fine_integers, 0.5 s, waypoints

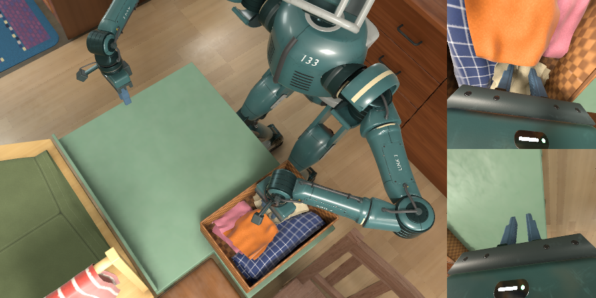R 518 -261 81, 0 26 -97, -1 -97 -26, 20. L 372 261 32, -1 -1 -100, 0 -100 1, 32. Base. Camera 734 437 1212, -28 -31 -91, -79 61 4
51763,-26070,8076,-28781,81,-50,2007,37158,26137,3197,31338,40,-94,3181,0,0,0

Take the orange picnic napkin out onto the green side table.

51741,-26056,8083,-28781,81,-49,2007,37070,26161,2875,31340,39,-101,2781,-2,-2,0
